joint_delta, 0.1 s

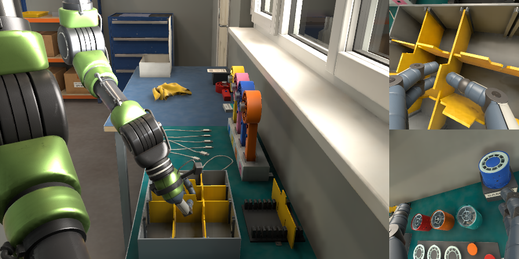R joints 58 10 60 73 -109 19, 469 -440 199, 77 31 -55, 6 -90 -43, 126, tips 0 -75 146, 12 74 147, -12 74 147. L joints -54 -12 82 -19 -44 151, 345 36 73, 41 44 -80, 20 -90 -39, 10, tips 0 -2 138, 12 -29 145, -12 -30 145. Torso joints 813. Base. Camera 335 -695 592, 2 92 -40, 100 -2 1

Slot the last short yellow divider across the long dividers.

Ri500500500m500500500 L500500501500500500501t500497499i500497501m500497501 B500500500
